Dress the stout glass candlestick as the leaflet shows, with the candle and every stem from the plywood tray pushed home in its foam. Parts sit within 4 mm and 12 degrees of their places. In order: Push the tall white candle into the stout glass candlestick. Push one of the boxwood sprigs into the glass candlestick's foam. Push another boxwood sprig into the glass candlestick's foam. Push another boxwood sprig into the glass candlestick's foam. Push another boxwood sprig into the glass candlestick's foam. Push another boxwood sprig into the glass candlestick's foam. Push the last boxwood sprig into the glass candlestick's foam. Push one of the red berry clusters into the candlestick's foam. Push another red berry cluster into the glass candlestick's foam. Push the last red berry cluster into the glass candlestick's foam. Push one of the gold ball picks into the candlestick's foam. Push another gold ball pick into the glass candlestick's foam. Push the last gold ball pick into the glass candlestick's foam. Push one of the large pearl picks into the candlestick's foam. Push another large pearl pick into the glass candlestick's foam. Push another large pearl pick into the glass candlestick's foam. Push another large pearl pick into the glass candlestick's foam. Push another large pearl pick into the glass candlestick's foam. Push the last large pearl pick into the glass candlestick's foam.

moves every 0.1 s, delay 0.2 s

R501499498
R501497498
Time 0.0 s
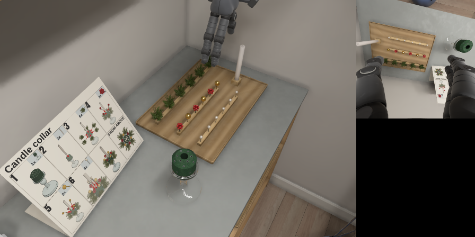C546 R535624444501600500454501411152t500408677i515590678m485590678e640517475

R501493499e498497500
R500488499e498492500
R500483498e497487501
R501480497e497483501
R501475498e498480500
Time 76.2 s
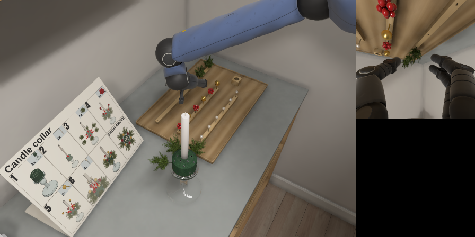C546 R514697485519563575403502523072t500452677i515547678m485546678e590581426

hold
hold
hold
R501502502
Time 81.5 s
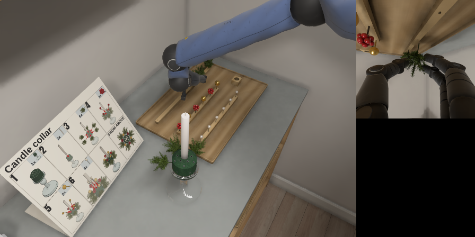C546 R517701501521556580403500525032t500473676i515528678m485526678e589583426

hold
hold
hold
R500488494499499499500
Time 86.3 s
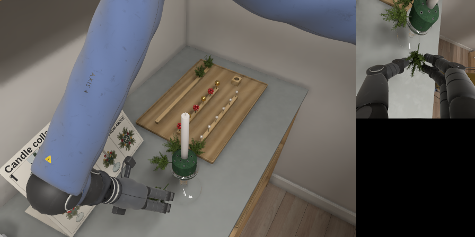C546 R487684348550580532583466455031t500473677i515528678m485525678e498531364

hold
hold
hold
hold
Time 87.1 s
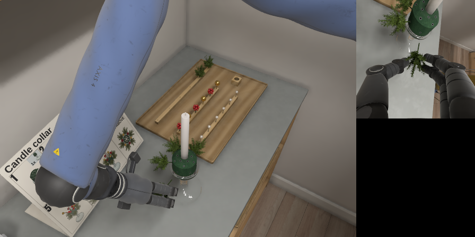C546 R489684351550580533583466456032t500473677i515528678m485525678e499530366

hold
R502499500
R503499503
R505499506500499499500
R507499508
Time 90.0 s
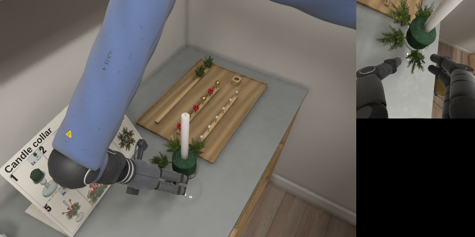C546 R493680359550580534583466456070t500453676i515546678m485545678e503526371

R476475504502505505500
R473479518503508508500e508485506
R473484529503510510500e512488513
R476489540504512512500
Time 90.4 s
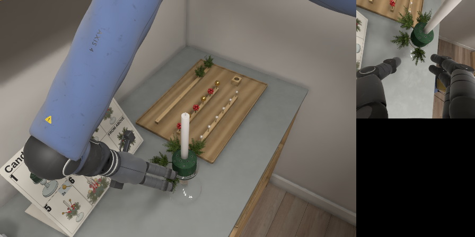C546 R484670358548582533583471452072t500452677i515546678m485546678e504518369

R480493546504514514500
R487498548505516515500
R492500548505518515500
R496502547506519516500e531504535
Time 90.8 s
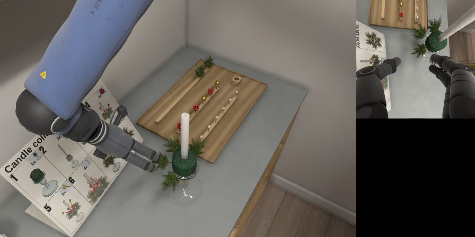C546 R473666374539587530576487437072t500452677i515546678m485546678e512514379

R500503546506519516500e532504534
R504504544506520516500e534506534
R506504543507521516500
R508505541507521516500e539518536
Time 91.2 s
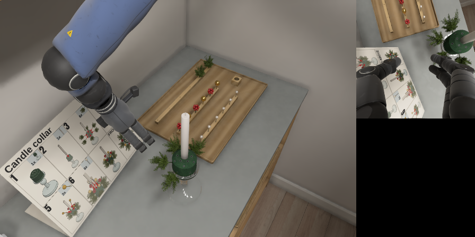C546 R471667395527592528557508418072t500452677i515546678m485546678e525514393

R509506540507522516500e548533543
R512507540507523516500e549537541
R513507540507523516500e546535534
R514506538508523516500e542533528
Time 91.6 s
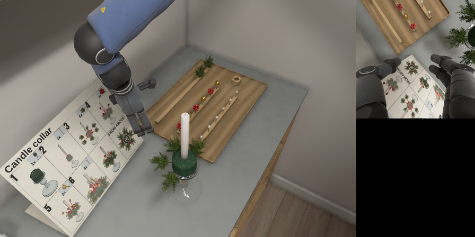C546 R474670413516594531524527407072t500452677i515546678m485546678e543521409

R516506536508523515500
R516506535508523515500
R516507534509523515500
R518508534509524515500e524516511
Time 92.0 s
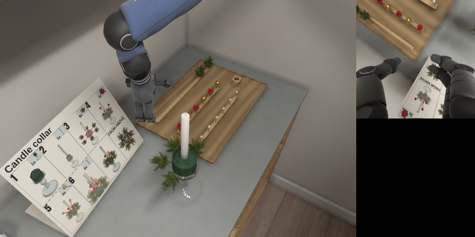C546 R480673431507593537484538409072t500452677i515546678m485546678e562533421

R519508534509523515500e520513509
R519509534509523514500e519518508
R520509534509523514500e523529510
R522509534510523514500e523530508
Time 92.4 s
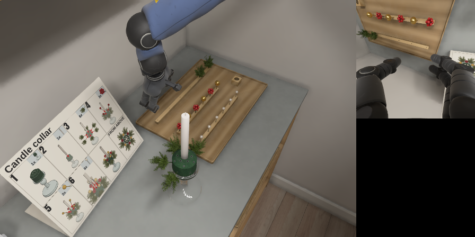C546 R487677447502588548446541427072t500452677i515546678m485546678e572538425

R523509533511522514500
R523509533511521513500
R524511533511521513500
R525511534512520513500e505519500
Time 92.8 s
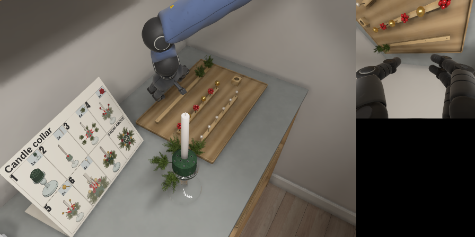C546 R497681462503581559417535456072t500452677i515546678m485546678e581548428

R526512535512520512500
R526513536512519512500
R527514536511517511500
R528516537511516510500e501523498
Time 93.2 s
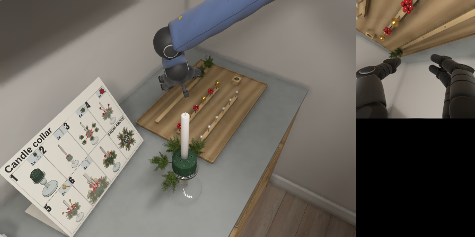C546 R508686478509571570403523489072t500452677i515546678m485546678e585555429

R528516538511515509500e498522497
R524517536510512508500e497523496
R519515530508508506500e499520497
R511509516504504503500e497514497
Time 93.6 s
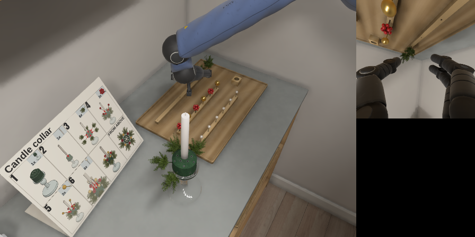C546 R520693495517561577402508516072t500452677i515546678m485546678e586564429

hold
hold
hold
R500498499
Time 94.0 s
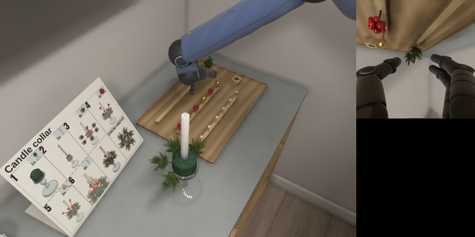C546 R525698504521556580403501524072t500452677i515546678m485546678e586569428

hold
R502501502
R504505508501501501500
R504505509
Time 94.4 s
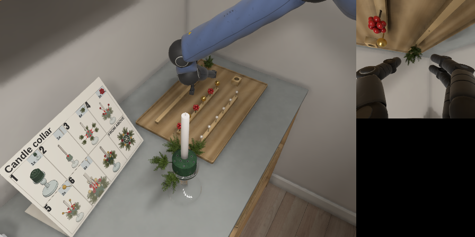C546 R525698504520556580403501524072t500452677i515546678m485546678e587569428

R502501504
hold
R501498498
hold
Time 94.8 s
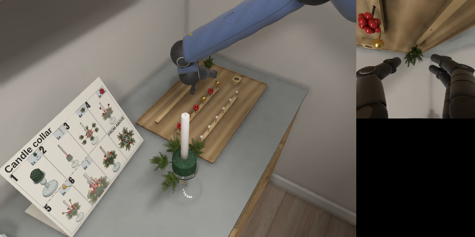C546 R526700507521556580403500525072t500452677i515546678m485546678e587570428

R501499500
R502501504
R503506510
R505510516
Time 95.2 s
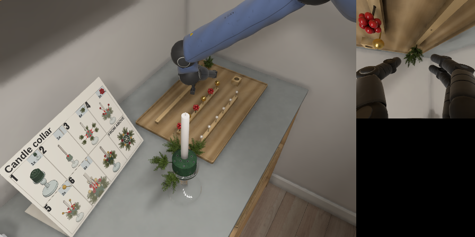C546 R527700507521556580403500525072t500452677i515546678m485546678e587570428

R505512518e490512495
R505510517e494512496
R503506512e499514497
R504502506e503515498
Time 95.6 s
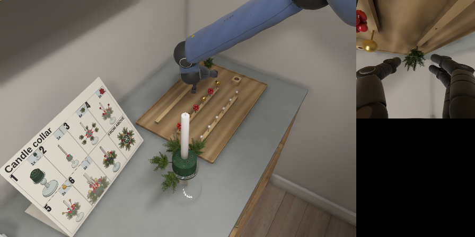C546 R528705515521556580403500525072t500452677i515546678m485546678e585574427

R502499501e504510499
hold
hold
R500498498501500500500
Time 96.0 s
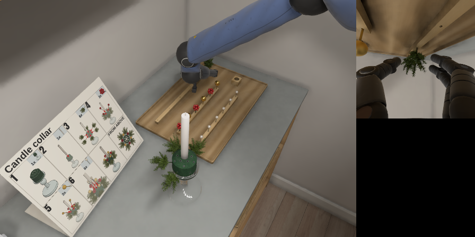C546 R529707518521556580403500525072t500452677i515546678m485546678e587576427

hold
hold
Rt500505500i500495501m500495501
hold
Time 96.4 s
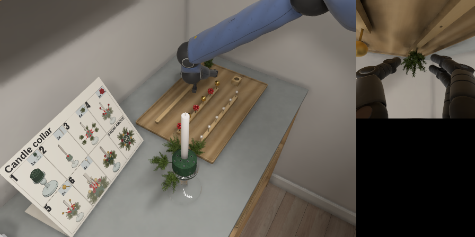C546 R529707518521555581403500525072t500452677i515546678m485546678e587577427

Rt500505500i500495500m500495500
Rt500505500i500495500m500495500
Rt500505500i500495500m500495500
Rt500505500i500495500m500495500
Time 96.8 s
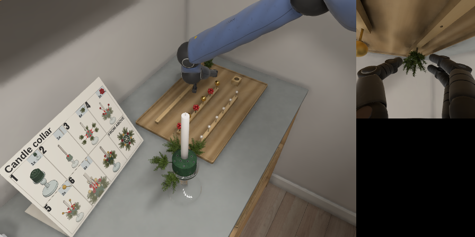C546 R529707518521555581403500525063t500456677i515542678m485542678e587577427

Rt500505500i500495500m500495500
Rt500505500i500495500m500495500
Rt500506500i500495500m500495500
Rt500506500i500495500m500495500
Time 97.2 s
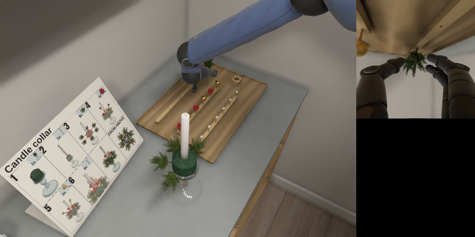C546 R529707518521555581403500525053t500462677i515537678m485537678e587577427

Rt500506500i500495500m500495500
Rt500506500i500495500m500495500
Rt500506500i500495500m500495500
Rt500501500i500495500m500495500
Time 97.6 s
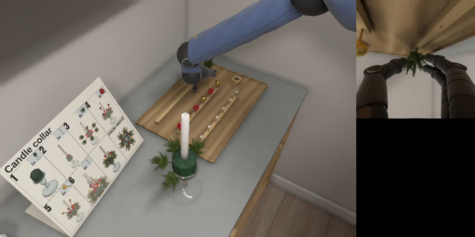C546 R529707518521555581403500525040t500469677i515531678m485531678e587577427

Rt500502500i500499500m500499500
Rt500505498i500497499m500497499
Rt500508497i500496498m500496498
hold
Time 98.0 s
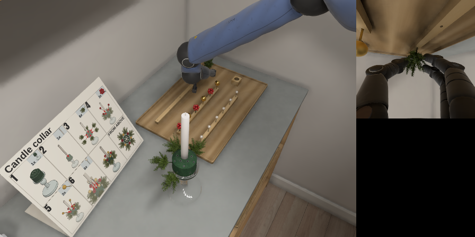C546 R529707518521555581403500525035t500471677i515528679m485528679e587577427

Rt500507498i500495499m500495499
Rm500495499
hold
hold
hold
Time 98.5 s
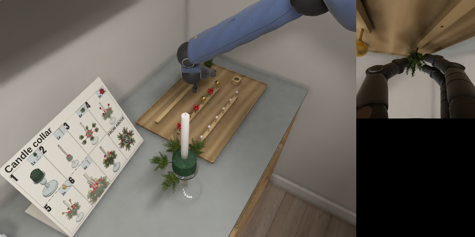C546 R529707518521555581403500525033t500472676i515528678m485528678e587577427

hold
R500497498
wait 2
R500495498
R500493498
